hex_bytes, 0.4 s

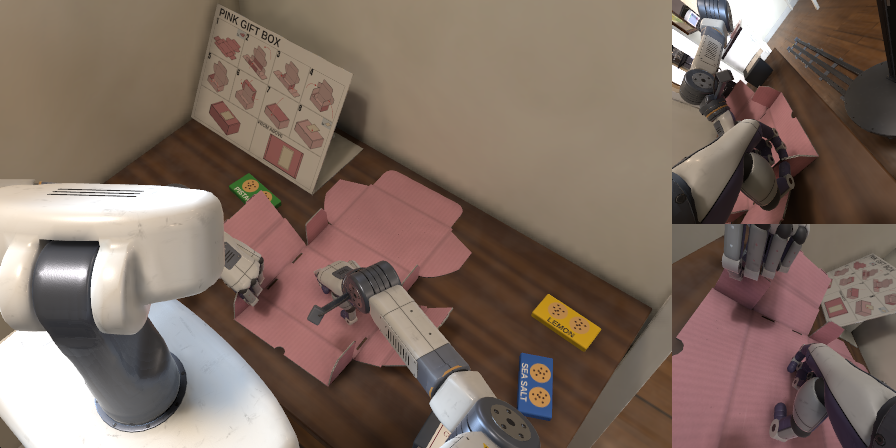R -14 1107 662, 1 100 1, -52 0 85, 30, tips 14 16 107, 16 78 107, 6 44 74, -10 40 66, -21 39 59. L -183 1050 654, 10 98 14, -80 0 61, 0, tips 18 -38 106, 21 -52 108, 6 -43 69, -10 -40 61, -21 -39 55. Base. Camera 1866, -1 79 61, 100 1 0

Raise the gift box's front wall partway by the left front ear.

800800800800800800B2C8008008008008008008008008008008008008008008006427F17E1800800800FFF8008008007FE80C7FE8007FF7C98027FC7D87F87F27E1800800800
